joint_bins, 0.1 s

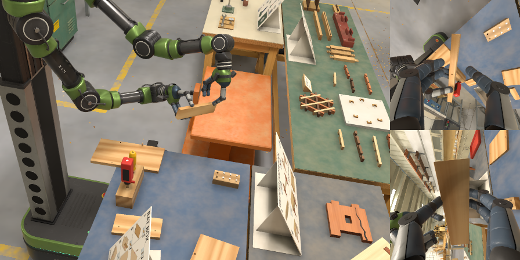R joints -43 18 62 -126 -85 -90, 614 -33 1120, 73 -68 -8, -20 -10 -97, 43, tips 0 -30 145, 12 30 146, -12 30 147. L joints -13 50 63 23 -92 159, 695 23 1163, -29 -2 -96, 70 -69 -19, 40, tips 0 29 146, 12 -28 147, -12 -28 147. Torso joints 764. Base. Camera 758 -1344 2108, -6 77 -64, 98 16 9

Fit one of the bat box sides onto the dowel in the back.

128 128 128 128 128 128 57 128 128 128 128 128 128 128 128 128 128 125 131 128 129 128 80 128 128 128 128 128 128 128 128 128 128 128 128 128
